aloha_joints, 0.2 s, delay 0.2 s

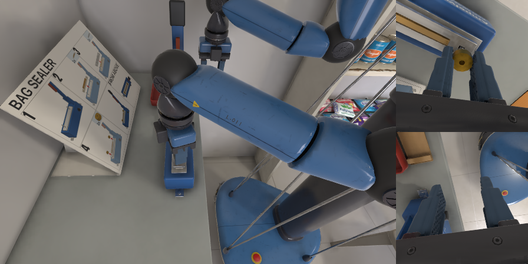R joints 23 -15 120 0 -105 -113, 319 -318 146, 0 0 -100, -100 1 0, 46. L joints -33 10 89 0 -99 50, 432 -10 121, 0 1 -100, -30 95 1, 24. Torso joints 820. Base. Camera 423 260 518, -8 -65 -76, -100 7 5
[-0.572, 0.174, 1.548, -0.007, -1.725, 0.879, 0.26, 0.403, -0.260, 2.089, 0.002, -1.828, -1.968, 0.49, 0.820, 0.000, 0.000, 0.000]

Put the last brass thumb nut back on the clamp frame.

[-0.576, 0.173, 1.536, -0.006, -1.709, 0.904, 0.00, 0.405, -0.259, 2.088, 0.003, -1.828, -1.969, 0.49, 0.820, 0.000, 0.000, 0.000]
